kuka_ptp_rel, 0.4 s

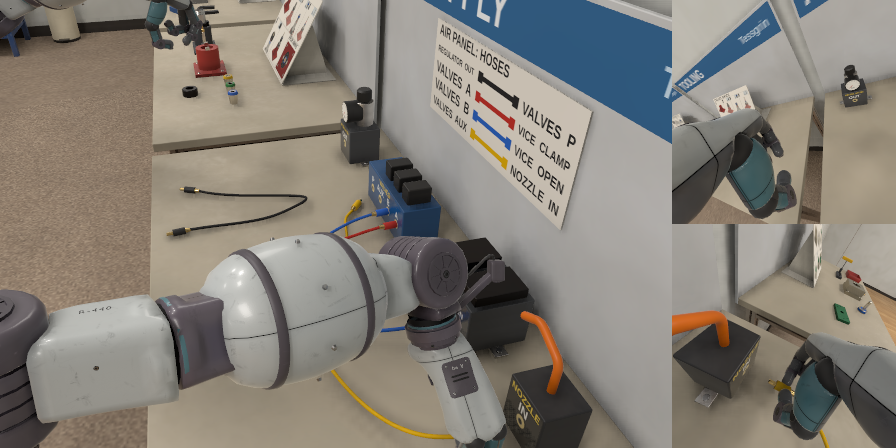R joints 144 59 -118 71 -105 84 -65, 841 -652 32, 17 15 -97, -14 -97 -17, 0, tips 25 42 133, 27 70 135, 8 56 78. L joints 153 69 -89 116 75 -98 68, 677 377 282, 0 0 -100, -90 -44 0, 13, tips 24 -35 133, 26 -82 135, 8 -54 93. Torso joints 305. Base. Camera 515 -1001 678, 31 76 -56, 92 -38 -1

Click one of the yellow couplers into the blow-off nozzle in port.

R: PTP_REL {A1 -1.55, A2 -3.47, A3 -0.14, A4 -6.26, A5 1.87, A6 -1.61, A7 -2.79}
L: PTP_REL {A1 -0.05, A2 0.00, A3 -0.03, A4 0.04, A5 -0.03, A6 0.03, A7 0.04}
L: GRIP(13.3)
